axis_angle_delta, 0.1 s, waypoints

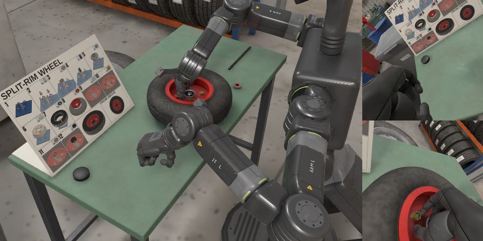R 475 17 82, 1 1 -100, 58 -82 0, 9, tips 16 31 124, 15 67 126, 6 44 74, -10 40 66, -21 39 60. L 373 421 169, 0 0 -100, -100 0 0, 9, tips 18 -30 106, 18 -65 108, 6 -43 74, -10 -40 66, -21 -39 59. Base. Camera 42 1039 940, 29 -69 -66, -92 -39 0

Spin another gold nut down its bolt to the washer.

right position: 1.5 -1.0 0.0; rotation: -0.26 0.96 -0.12 0.5; gripper: 0.7; thumb: 0.0 0.0 0.0; index: 0.0 -0.5 0.0; middle: 0.0 0.0 0.0; ring: 0.0 0.0 0.0; little: 0.1 0.0 -0.1
left position: 0.0 0.0 0.0; rotation: -0.28 0.62 -0.74 0.6; gripper: 1.0; thumb: 0.0 0.0 0.0; index: 0.0 0.1 0.0; middle: 0.0 0.0 0.0; ring: 0.0 0.0 -0.1; little: 0.0 0.0 -0.1
base: 0.0 0.1 0.0
